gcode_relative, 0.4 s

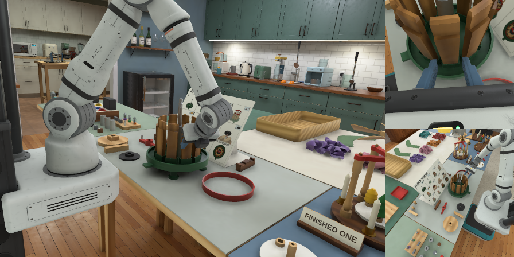R 406 -138 132, 22 71 -67, 96 -29 0, 43. Base. Camera -151 -797 428, 63 73 -26, 77 -63 7

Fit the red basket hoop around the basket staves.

G91 G1 X-7.5 Y-60.9 Z-28.4 A-26.7 B8.7 C2.5 S19.8
